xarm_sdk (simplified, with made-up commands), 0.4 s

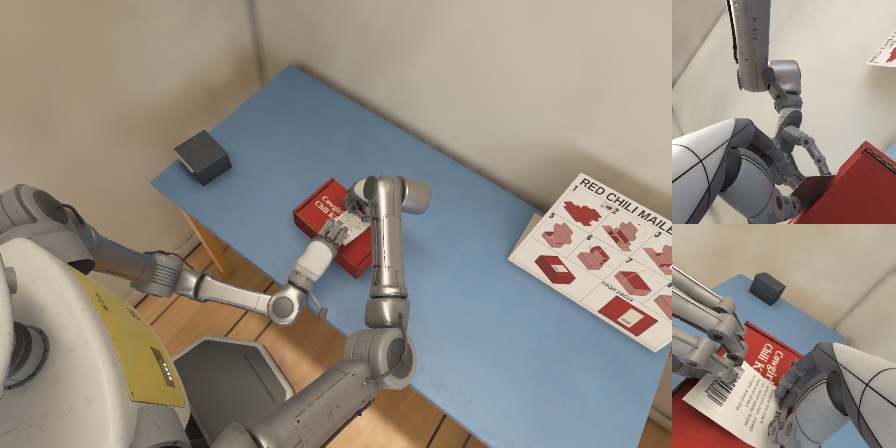R 666 81 898, -4 0 -100, -6 100 0, 25, tips 15 31 133, 25 74 135, 7 71 134, -11 74 131. L 576 61 916, 78 44 -45, -49 -3 -87, 22, tips 15 -30 135, 25 -68 135, 7 -69 136, -11 -69 131. Base. Camera 282 -260 1828, 30 34 -89, 79 -61 3
right.set_servo_cartesian([665.6, 81.0, 898.4, 179.8, -2.4, -176.4])
right.set_gripper_position(207)
right.move_thumb(15.4, 30.8, 133.5)
right.move_index(25.0, 73.8, 135.1)
right.move_middle(7.0, 70.7, 134.3)
right.move_ring(-11.4, 74.4, 131.3)
left.set_servo_cartesian([576.1, 61.4, 916.4, -117.5, 11.0, -66.1])
left.set_gripper_position(177)
left.move_thumb(15.2, -30.5, 134.6)
left.move_index(25.0, -68.1, 135.0)
left.move_middle(6.7, -68.5, 135.6)
left.move_ring(-11.3, -68.5, 131.3)
base.move(0.0, 0.0, 0.0)

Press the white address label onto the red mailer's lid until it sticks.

right.set_servo_cartesian([665.4, 78.0, 887.5, 180.4, -2.9, -176.7])
right.set_gripper_position(270)
right.move_thumb(15.0, 28.3, 134.5)
right.move_index(25.1, 73.7, 135.5)
right.move_middle(5.9, 81.5, 139.4)
right.move_ring(-11.5, 74.9, 131.4)
left.set_servo_cartesian([543.7, 54.1, 920.8, -117.8, 11.1, -66.1])
left.set_gripper_position(158)
left.move_thumb(15.3, -33.1, 133.5)
left.move_index(24.9, -68.2, 135.0)
left.move_middle(6.6, -68.6, 135.5)
left.move_ring(-11.2, -68.1, 131.1)
base.move(-0.3, -0.1, 0.0)
